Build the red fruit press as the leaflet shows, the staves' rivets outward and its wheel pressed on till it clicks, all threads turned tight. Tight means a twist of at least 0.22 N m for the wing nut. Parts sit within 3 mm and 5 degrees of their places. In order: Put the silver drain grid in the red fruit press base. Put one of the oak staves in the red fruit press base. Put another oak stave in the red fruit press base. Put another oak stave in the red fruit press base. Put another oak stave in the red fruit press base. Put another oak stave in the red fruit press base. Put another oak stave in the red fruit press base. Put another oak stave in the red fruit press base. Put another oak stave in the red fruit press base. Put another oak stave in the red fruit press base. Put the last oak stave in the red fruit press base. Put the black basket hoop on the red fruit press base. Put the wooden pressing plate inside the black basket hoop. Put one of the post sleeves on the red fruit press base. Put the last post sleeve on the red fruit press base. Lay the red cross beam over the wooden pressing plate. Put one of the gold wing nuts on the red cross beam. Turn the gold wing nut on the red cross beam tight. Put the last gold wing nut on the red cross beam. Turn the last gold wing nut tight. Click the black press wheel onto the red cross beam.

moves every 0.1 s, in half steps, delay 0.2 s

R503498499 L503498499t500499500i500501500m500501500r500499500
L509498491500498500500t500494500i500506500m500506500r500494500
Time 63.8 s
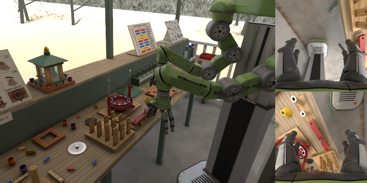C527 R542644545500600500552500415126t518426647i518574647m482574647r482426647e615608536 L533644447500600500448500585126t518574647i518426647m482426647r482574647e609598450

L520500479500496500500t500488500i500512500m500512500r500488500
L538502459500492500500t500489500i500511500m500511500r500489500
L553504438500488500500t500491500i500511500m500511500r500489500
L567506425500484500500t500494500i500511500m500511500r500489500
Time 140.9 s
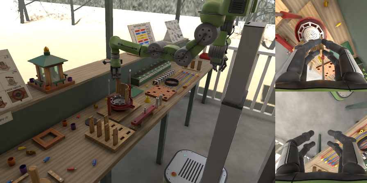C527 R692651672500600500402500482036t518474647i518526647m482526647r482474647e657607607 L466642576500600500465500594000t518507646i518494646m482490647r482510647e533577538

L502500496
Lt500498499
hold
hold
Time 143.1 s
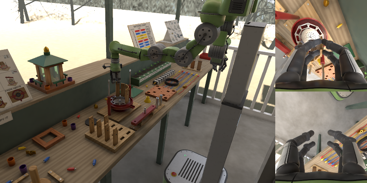C527 R693651672500600500402500482036t518474647i518526647m482526647r482474647e657607607 L465649575500600501464499593000t518507646i518494646m482490647r482510647e533581537

L501514498
L501518498
L501516498
L502508496t500501500i500500499m500502498r500498498
L502502496t500505501i500495501m500498500r500502500
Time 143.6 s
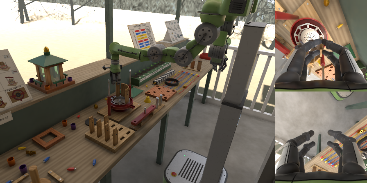C527 R693651672500600500402500482036t518474647i518526647m482526647r482474647e657607607 L465651575500600501464499593000t518507646i518494646m482490647r482510647e533582537

Lt500507501i500491501m500495500r500505500
Lt500506501i500491501m500494501r500505501
Lm500496500r500504500
Lm500498500
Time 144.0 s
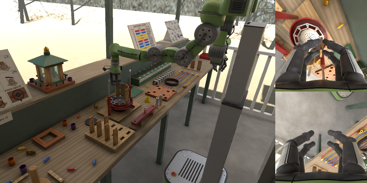C527 R693651672500600500402500482036t518474647i518526647m482526647r482474647e657607607 L465653575500600501464499593006t518512646i518490646m482488646r482512646e533582537

Li500499500
L501496498
L501482498
L502466496500498500500
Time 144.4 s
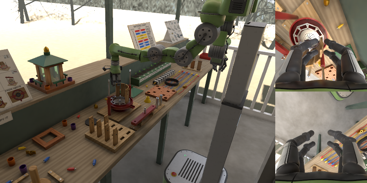C527 R692651672500600500402500482036t518474647i518526647m482526647r482474647e657607607 L465653575500600501464499593015t518515647i518484647m482484647r482516646e533582537

L505458491500494500500
L508458484500486500500t500502500i500499500m500499500r500501500
L515472472501470498500
L520486458501454498500m500499500
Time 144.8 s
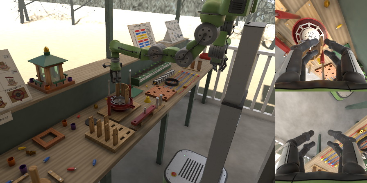C527 R692651672500600500402500482036t518474647i518526647m482526647r482474647e657607607 L466646574499600501461499592015t518515647i518484647m482484647r482516646e534581536

L527494444500438500500
L532492435498428499500
L535494430499422497500
L535492430499422497500
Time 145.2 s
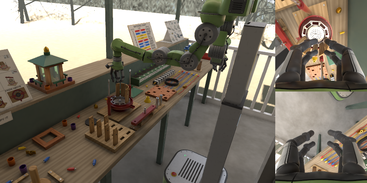C527 R692651672500600500402500482036t518474647i518526647m482526647r482474647e657607607 L470643565498600502431498572018t518517647i518483647m482483647r482517646e539585531

L535494430498422499500
L532494431498420499500
L528496431499420497500
L523498431499420497500
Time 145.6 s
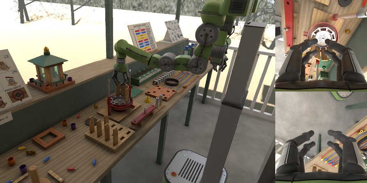C527 R693651672500600500402500482036t518474647i518526647m482526647r482474647e657607607 L478641549498600501401498516018t518517647i518483647m482483647r482517646e550592521

L517502430499420497500
L511502431499420497500
L504504432499420497500
L499508434498422499500
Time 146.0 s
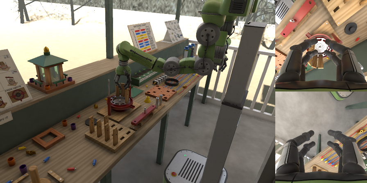C527 R693651672500600500402500482036t518474647i518526647m482526647r482474647e657607607 L482641537498600500406499466018t518517647i518483647m482483647r482517646e554596516

L492510434498422499500
L487510434500422500500
L480512435500422500500
L474514434500422500500
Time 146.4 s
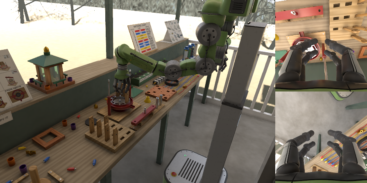C527 R692651672500600500402500482036t518474647i518526647m482526647r482474647e657607607 L480643522499600500446499416018t518517647i518483647m482483647r482517646e554600511

L468516436500420500500
L463518437500420500500
L458520437500422500500
L456520438500422500500
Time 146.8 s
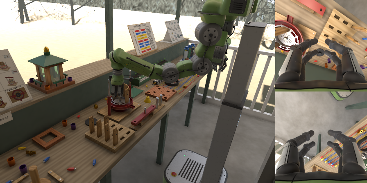C527 R692651672500600500402500482036t518474647i518526647m482526647r482474647e657607607 L474646508500600500501500400018t518517647i518483647m482483647r482517646e548602506

L456522438499422502500
L458520439499422502500
L460518443499426502500
L464518449501434503500
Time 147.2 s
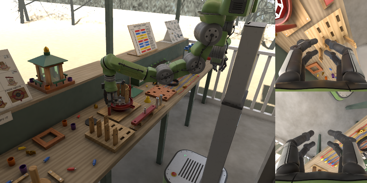C527 R692651672500600500402500482036t518474647i518526647m482526647r482474647e657607607 L464651496501600500554499416018t518517647i518483647m482483647r482517646e539602501

L473522461501450503500
L483526473499466502500
L491530486499482502500
L497528496
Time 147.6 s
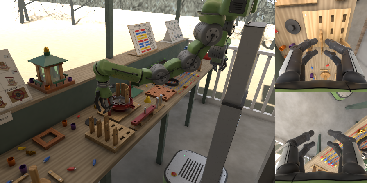C527 R692651672500600500402500482036t518474647i518526647m482526647r482474647e657607607 L458655488501600501581499441018t518517647i518483647m482483647r482517646e534601498

L500516500
L502504501499500502500
hold
L503500499
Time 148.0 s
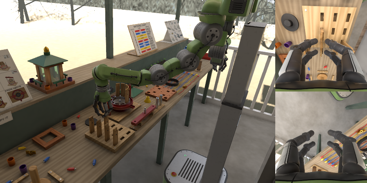C527 R692651672500600500402500482036t518474647i518526647m482526647r482474647e657607607 L457660487501600500584500445018t518517647i518483647m482483647r482517646e533601497

L503500499
L504512500
L505524503
L505530503
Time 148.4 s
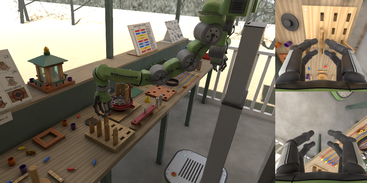C527 R692651672500600500402500482036t518474647i518526647m482526647r482474647e657607607 L457661487500600500584500445018t518517647i518483647m482483647r482517646e534602497

L504526502t500496500i500503500m500503500r500498500
L503516499t500494500i500505500m500505500r500495500
Lt500494500i500505500m500505500
Lt500494500i500505500m500505500r500495500
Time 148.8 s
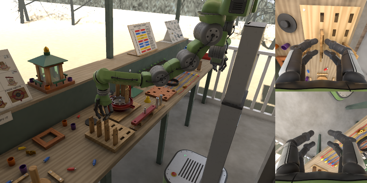C527 R692651672500600500402500482036t518474647i518526647m482526647r482474647e657607607 L458666487500600500584500445014t518515647i518485647m482485647r482516646e534603497

Lt500494500i500505500m500505500r500495500
Lt500494500i500506500m500505500r500495500
Lt500500499i500501499m500505500r500495500
Lm500505500r500495500
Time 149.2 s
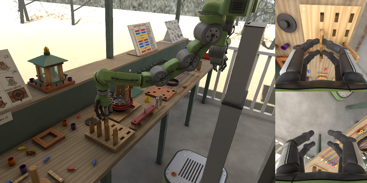C527 R692651672500600500402500482036t518474647i518526647m482526647r482474647e657607607 L458667487500600500584500445004t518509648i518489648m482491647r482510647e534603497

Lt500493497i500508497m500504498r500496498
Lt500489496i500513495m500508495r500492495
L503496499t500487495i500517493m500512493r500488493
L503482499
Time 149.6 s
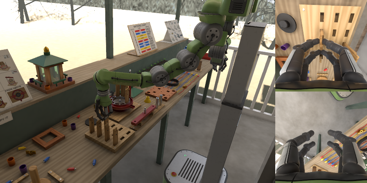C527 R692651672500600500402500482036t518474647i518526647m482526647r482474647e657607607 L458667487500600500584500445002t518508647i518489647m482494646r482506646e534603497

L500464500r500489495
L501442503
L503426506500504500500
L509426521500516500500e502480508
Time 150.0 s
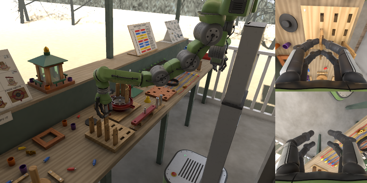C527 R692651672500600500402500482036t518474647i518526647m482526647r482474647e657607607 L458660487500600500584500445002t518507647i518489647m482495646r482506645e534602497

L516432538500530500500
L525444559500548500500
L530452575501560498500
L535452588501568498500
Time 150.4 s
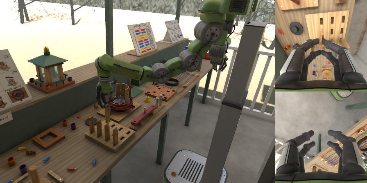C527 R692651672500600500402500482036t518474647i518526647m482526647r482474647e657606607 L460647493499600500574501433002t518507647i518489647m482495646r482506645e535600499

L535450591501572498500
L537448592499574497500
L537448592499576497500
L534450595501576498500
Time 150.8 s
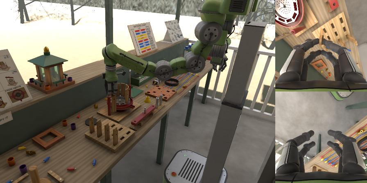C527 R692651672500600500402500482036t518474647i518526647m482526647r482474647e657606607 L467637511499600500534501406002t518507647i518489647m482495646r482506645e540598506

L528454596501576498500
L512464597501576498500
L491478595501576498500
L467492591501572498500
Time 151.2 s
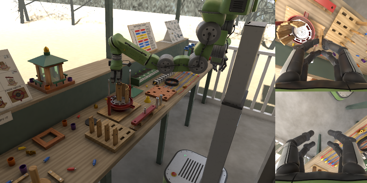C527 R693651672500600500402500482036t518474647i518526647m482526647r482474647e657606607 L473627531499600500480500402002t518507647i518489647m482495646r482506645e544591514

L454508587500568500500
L453528572502556501500
L462546555502542501500
L476560533504528502500
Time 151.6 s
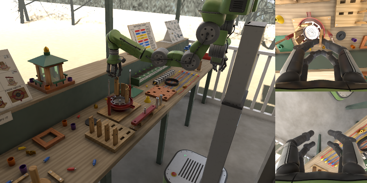C527 R692651672500600500402500482036t518474647i518526647m482526647r482474647e657606607 L466627550501600499434500424002t518507647i518489647m482495646r482506645e537584524

L488566519503516504500
L495556504
L498538499
L502520496
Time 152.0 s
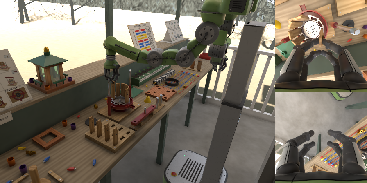C527 R692651672500600500402500482036t518474647i518526647m482526647r482474647e657606607 L461640557501600499422501438002t518507647i518489647m482495646r482506645e532586529

L502508496
hold
hold
Le497472501
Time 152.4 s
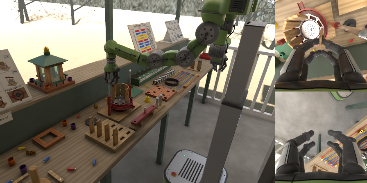C527 R692651672500600500402500482036t518474647i518526647m482526647r482474647e657606607 L461644557500600500422500438002t518507647i518489647m482495646r482506645e532589528

L501498498
hold
hold
L502506496503500499500
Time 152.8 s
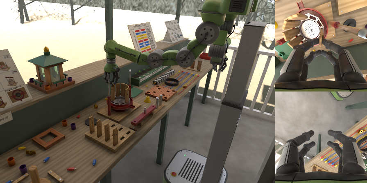C527 R692651672500600500402500482036t518474647i518526647m482526647r482474647e657606607 L461644557500600500422500437002t518507647i518489647m482495646r482506645e532588528

L501514494504500497500
L502516492
L501514494
L501512498
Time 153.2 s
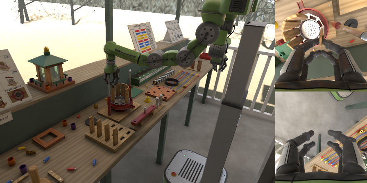C527 R692651672500600500402500482036t518474647i518526647m482526647r482474647e657606607 L461646556501600502422502437002t518507647i518489647m482495646r482506645e532589528

L501510498
L503510499
hold
hold
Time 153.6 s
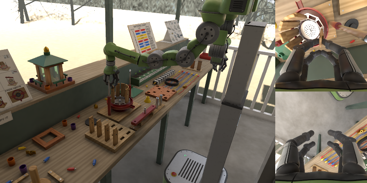C527 R693651672500600500402500482036t518474647i518526647m482526647r482474647e657606607 L461647557501600502422502437001t518507647i518489647m482495646r482506645e532589528

hold
L503498495
L505488496
L502482496
L501476498
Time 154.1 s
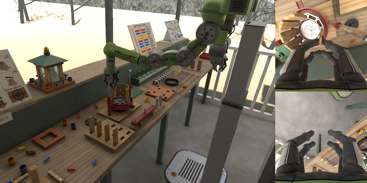C527 R693651672500600500402500482036t518474647i518526647m482526647r482474647e657606607 L461647557501600501422502437002t518507647i518489647m482495646r482506645e532589528

hold
hold
L503498499
hold
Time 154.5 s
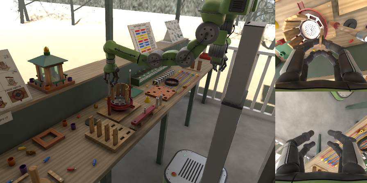C527 R692651672500600500402500482036t518474647i518526647m482526647r482474647e657606607 L461644556501600502422502437002t518507647i518489647m482495646r482506645e532588528

hold
hold
L502506496
L502512496502500501500
L502516496
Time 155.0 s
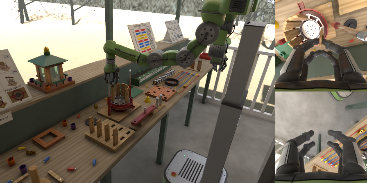C527 R692651672500600500402500482036t518474647i518526647m482526647r482474647e657606607 L461644556501600502422502437002t518507647i518489647m482495646r482506645e532588528

L501514498
L501514498
L501512498
hold
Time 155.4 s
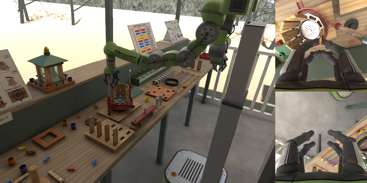C527 R693651672500600500402500482036t518474647i518526647m482526647r482474647e657606607 L461647556501600502422502437002t518507647i518489647m482495646r482506645e532590527

hold
hold
L501506498
L501514498
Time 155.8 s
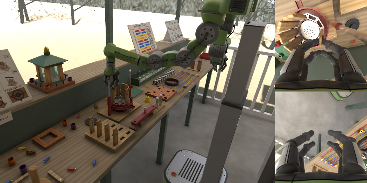C527 R692651672500600500402500482036t518474647i518526647m482526647r482474647e657606607 L461649556501600502422502437002t518507647i518489647m482495646r482506645e532590527

L503518499
L501516498t500492497i500513494m500508496r500492496
Lt500497499i500505499m500503499r500497499
Lt500501500i500499500m500499500r500501500
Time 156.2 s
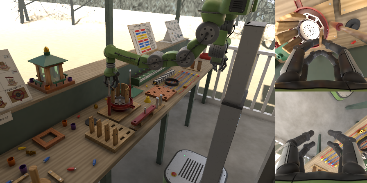C527 R692651672500600500402500482036t518474647i518526647m482526647r482474647e657606607 L461651556501600502422502437002t518507647i518489647m482495646r482506645e532591527

Li500499500m500499500r500501500
L504500497t500502500i500498500m500498500r500502500
Li500498500m500498500r500502500
Lt500506499i500495499m500495500r500506500
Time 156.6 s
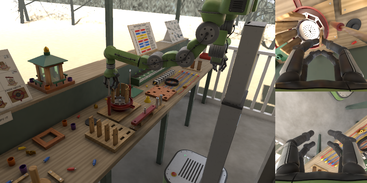C527 R693651672500600500402500482036t518474647i518526647m482526647r482474647e657606607 L461652556501600502422502437005t518509647i518487648m482493646r482508646e532591527

Lt500506499i500496499m500494500
Li500499499m500494500r500505500
Lr500503501
L501496498m500498501
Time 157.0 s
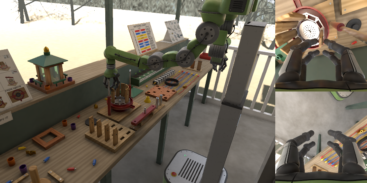C527 R692651672500600500402500482036t518474647i518526647m482526647r482474647e657606607 L461653556501600502422502437015t518515646i518483647m482488646r482513646e533592527

L501482498
L501464498
L501440498
L503420495
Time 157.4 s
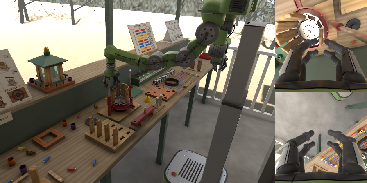C527 R692651672500600500402500482036t518474647i518526647m482526647r482474647e657606607 L461650556501600502422502437016t518516646i518484647m482485647r482515647e532591527

L508406484500494500500
L514402469498484499500
L521416448499472497500
L528434429499460497500t500501500i500499500m500498500r500502500
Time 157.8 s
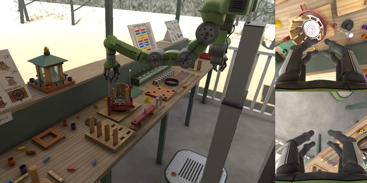C527 R692651672500600500402500482036t518474647i518526647m482526647r482474647e657606607 L462631553500600502425501434016t518516646i518484646m482485647r482515647e533585526

L534460410499450497500
L536480397498444499500
L534498389499440497500
L528508388499438497500
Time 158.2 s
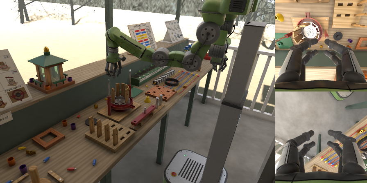C527 R693651672500600500402500482036t518474647i518526647m482526647r482474647e657606607 L467621539499600502447502415017t518516646i518483647m482483647r482517647e537583520

L519518388499438497500
L512528388499440497500
L507534388497442496500
L505536392496442498500
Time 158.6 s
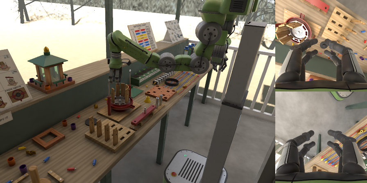C527 R693651672500600500402500482036t518474647i518526647m482526647r482474647e657606607 L472624513499600502493502400017t518517646i518483647m482483647r482517647e545589508

L505534392498442499500
L505534392498442499500
L505534392498442499500
L505536392498444499500
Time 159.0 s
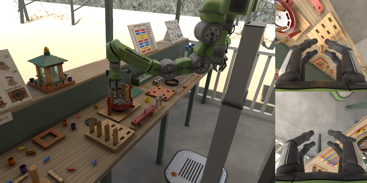C527 R692651672500600500402500482036t518474647i518526647m482526647r482474647e657606607 L473632491500600501535501406017t518517646i518483647m482483647r482517647e545596499

L505536392498444499500
L505538396499444502500
L503550409499452502500
L504566428497462501500
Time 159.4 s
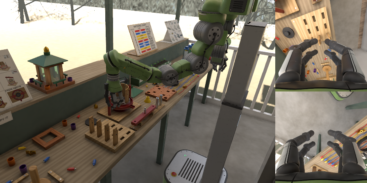C527 R692651672500600500402500482036t518474647i518526647m482526647r482474647e657606607 L474640469500600501570500428017t518517646i518483647m482483647r482517647e544601490

L504574454497474501500
L503574477499486502500
L500558491
L501540498
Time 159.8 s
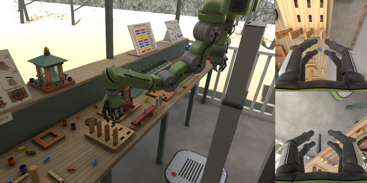C527 R692651672500600500402500482036t518474647i518526647m482526647r482474647e657606607 L474653458501600500583500444017t518517646i518483647m482483647r482517647e544605486

L502518501
hold
hold
hold
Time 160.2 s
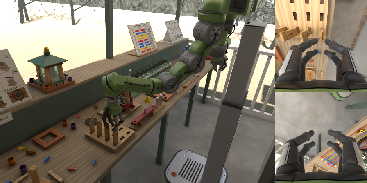C527 R692651672500600500402500482036t518474647i518526647m482526647r482474647e657606607 L474660457500600500583500445017t518517646i518483647m482483647r482517647e545608486

hold
hold
L502500501
hold
hold
L502498501
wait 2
L502512501
L502526501500498500500
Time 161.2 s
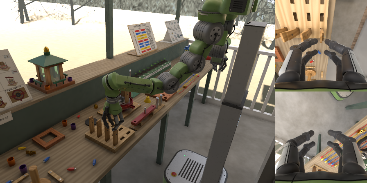C527 R692651672500600500402500482036t518474647i518526647m482526647r482474647e657606607 L474660458500600500583500444017t518517646i518483647m482483647r482517647e545608486

L502530501
L502526501t500498500i500503500m500504500r500497500
L502516501t500495500i500505500m500506500r500495500
Li500505500m500506500r500495500
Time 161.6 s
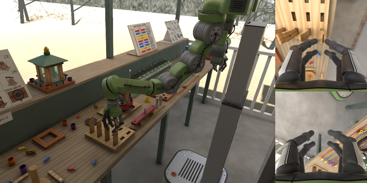C527 R692651672500600500402500482036t518474647i518526647m482526647r482474647e657606607 L474665458500600500584500445017t518517646i518483647m482483647r482517647e545609486

Lt500495500i500505500m500506500r500495500
Lt500495500i500505500m500506500r500495500
Lt500495500i500505500m500506500r500494500
Lt500501500i500500499m500505500r500494500
